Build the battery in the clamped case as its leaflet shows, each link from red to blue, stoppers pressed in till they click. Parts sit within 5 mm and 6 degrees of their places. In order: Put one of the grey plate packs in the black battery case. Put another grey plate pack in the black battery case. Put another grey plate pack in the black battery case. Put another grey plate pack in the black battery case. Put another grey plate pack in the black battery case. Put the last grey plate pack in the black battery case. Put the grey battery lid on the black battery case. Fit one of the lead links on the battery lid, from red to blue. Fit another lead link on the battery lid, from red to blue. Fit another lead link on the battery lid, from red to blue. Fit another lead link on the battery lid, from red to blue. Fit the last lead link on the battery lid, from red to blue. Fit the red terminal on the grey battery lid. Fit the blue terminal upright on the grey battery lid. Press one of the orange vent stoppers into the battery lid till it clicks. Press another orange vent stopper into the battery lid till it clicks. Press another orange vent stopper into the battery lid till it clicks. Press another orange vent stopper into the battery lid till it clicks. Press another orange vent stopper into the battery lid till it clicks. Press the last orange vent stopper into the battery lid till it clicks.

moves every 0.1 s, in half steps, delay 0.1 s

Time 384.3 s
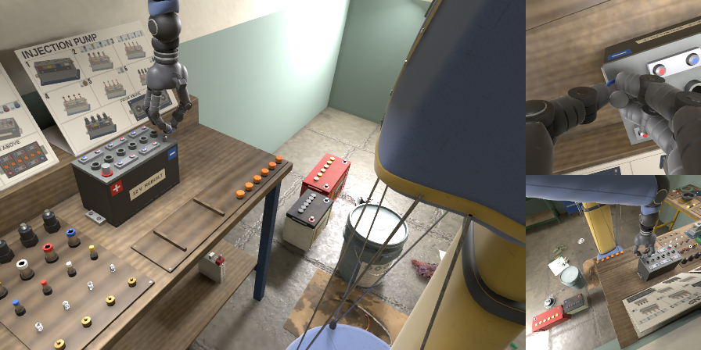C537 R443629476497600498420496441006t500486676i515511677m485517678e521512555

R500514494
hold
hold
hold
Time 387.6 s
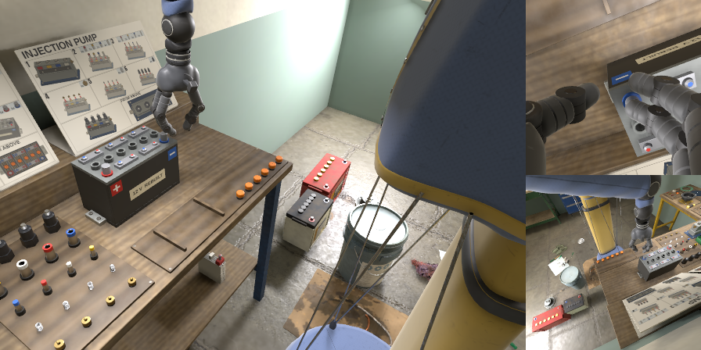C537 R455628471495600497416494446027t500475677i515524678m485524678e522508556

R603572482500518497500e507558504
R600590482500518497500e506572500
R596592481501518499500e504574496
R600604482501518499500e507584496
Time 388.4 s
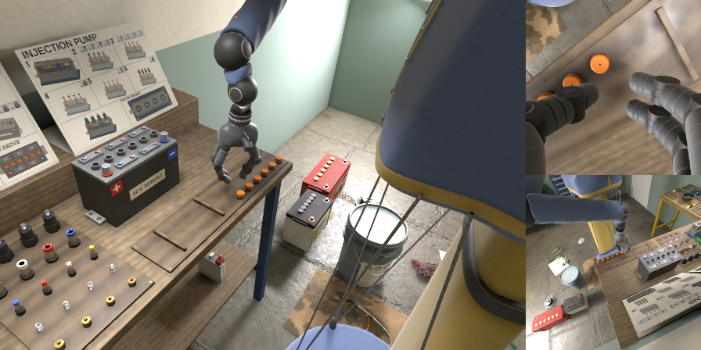C537 R494662464496600499405495469028t500474677i515525678m485524678e530533560

Re503528494
hold
R501500501
hold
R504506498
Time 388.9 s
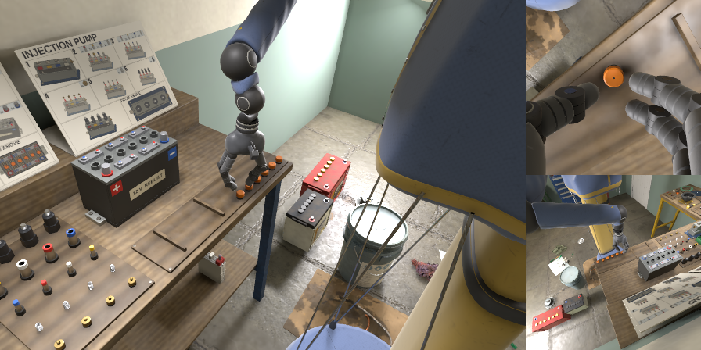C537 R497666463496600499404495472028t500474677i515525678m485524678e533540561

R506512494
R508524491
R508534491
R507536493
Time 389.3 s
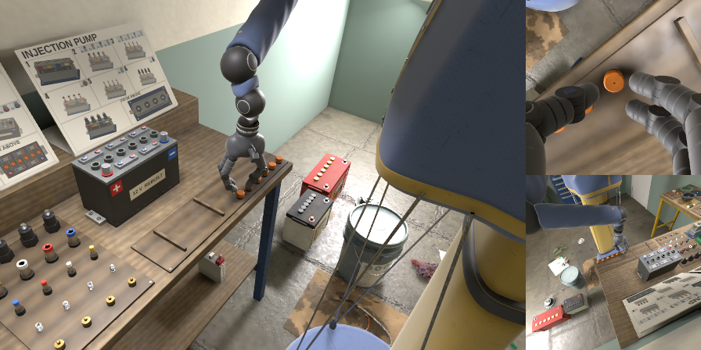C537 R498668462496600499404495472028t500474677i515525678m485524678e533542560

R503528497
R503518500
hold
hold
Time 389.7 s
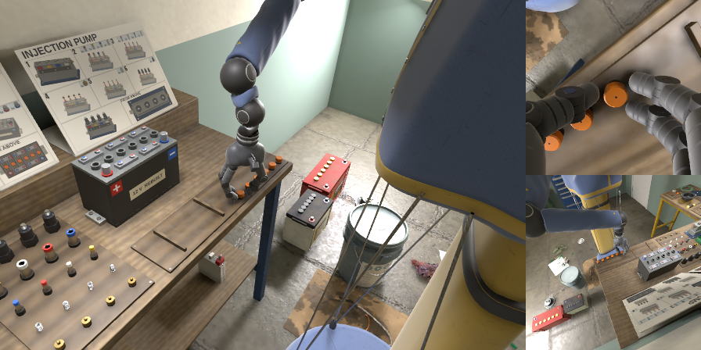C537 R498674461496600499404496472028t500474677i515525678m485524678e533547558

hold
Rt500505500i500496501m500495500
hold
R501500501t500505500i500496500m500495500
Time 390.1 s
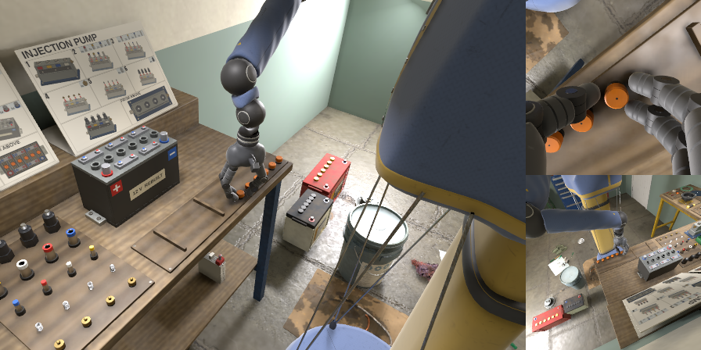C537 R498674461496600499404496472024t500477677i515523678m485522678e533547559

Rt500505500i500494500m500495500
Rt500505500i500494500m500495500
Rt500500499i500495500m500500499
Rt500502499i500499499m500498499
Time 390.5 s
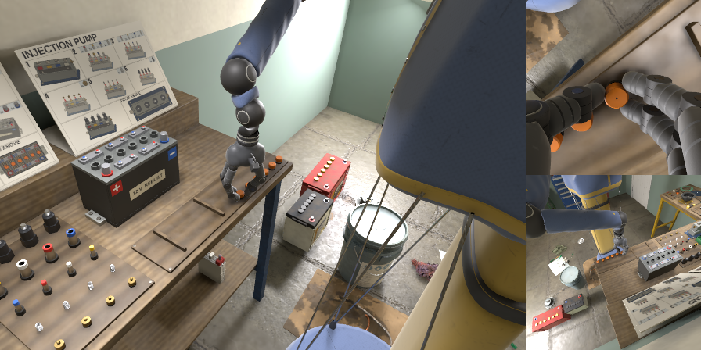C537 R498674461496600499404495472015t500481677i515517679m485519679e533547559

Rt500506498i500497498m500495498
Rt500511497i500494498m500492498
Ri500494498
Rm500492498
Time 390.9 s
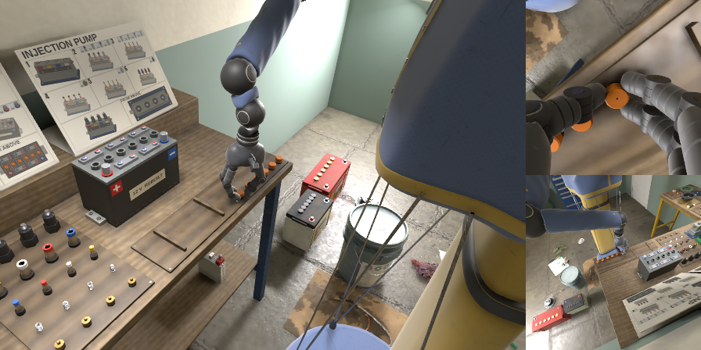C537 R498674461496600499404496472013t500482677i515516678m485519678e533547559

Rt500508497m500491497
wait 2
R503494500t500512495i500491497m500488496
R500482500t500516493i500488495m500485494
R489460497
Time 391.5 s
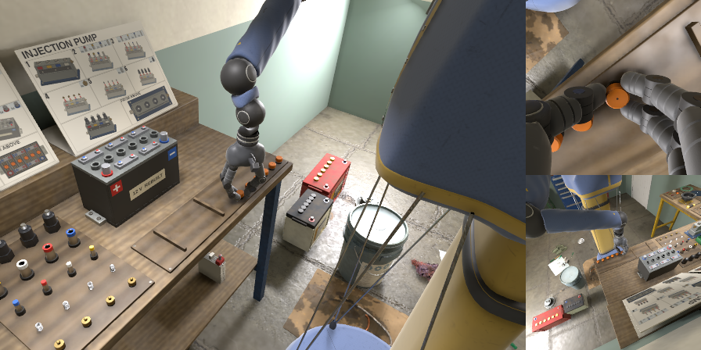C537 R498674461496600499404496472013t500482677i515516678m485518678e533547559

R473442494t500516493m500485494
R445430486t500518492i500488495m500484494e450450474
R420426479
R403426477
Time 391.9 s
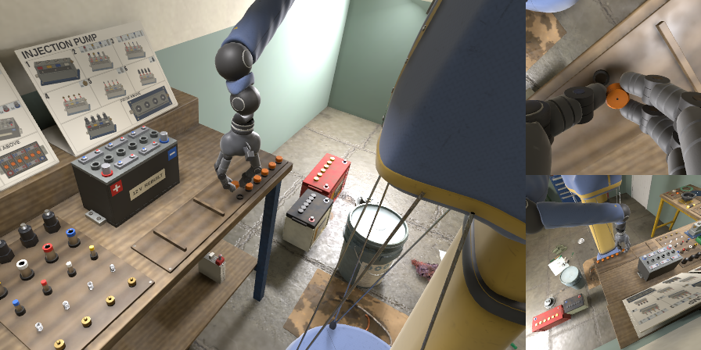C537 R492663459495600498404495472012t500483676i515515677m485518678e529540558

R400428474t500516493i500489496m500485494
R400426474e437450448
R400426477e438446446
R402426475
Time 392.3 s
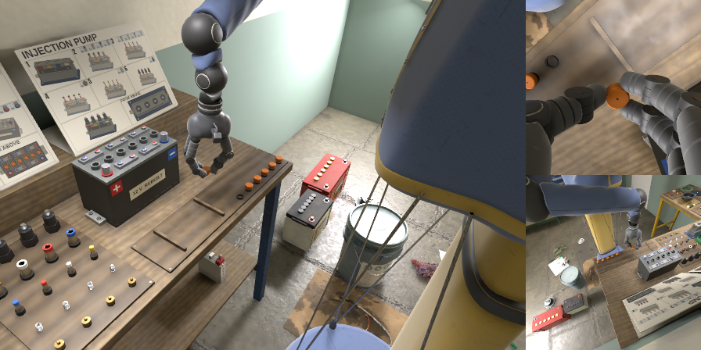C537 R471648454496600499404496472012t500483676i515515677m485518678e518528550

R400428474
R398430474
R398438474t500517492i500488495m500484494e442458428
R398450474t500516493i500489496m500485494e439436419
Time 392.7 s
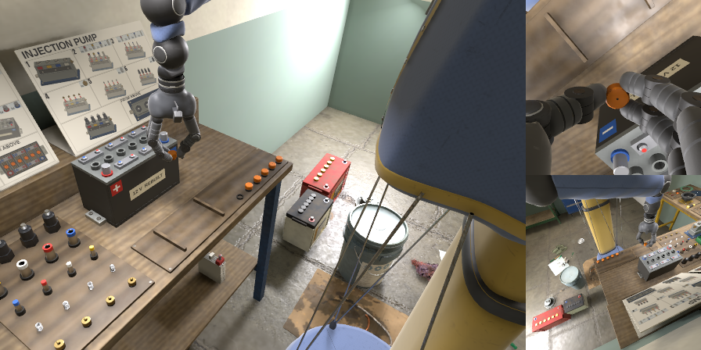C537 R450632449496600499404496472012t500483676i515516677m485518678e508518540

R396466473e434422407
R393486473t500517493i500488496m500484494e435442394
R389498471t500519491i500486495m500482493e440476395
R398520474t500522490i500484494m500480492
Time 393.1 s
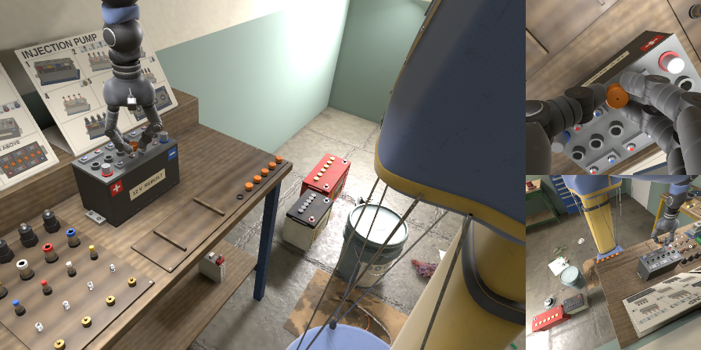C537 R427625442497600499404497472012t500483676i515516678m485518678e496503524

R410532478t500523489i500483493m500479492
R442534486
R470522494i500484493
R494512500
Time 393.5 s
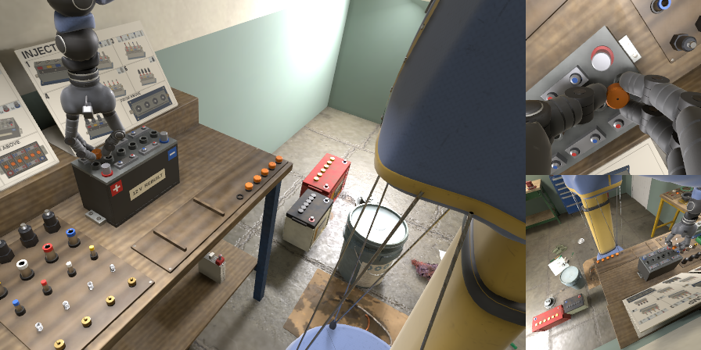C537 R408630437497600499404497472011t500483676i515515678m485518678e489506509

Rt500520490i500486494m500481492
R504502501500500503500t500516493i500489496m500485494
hold
hold
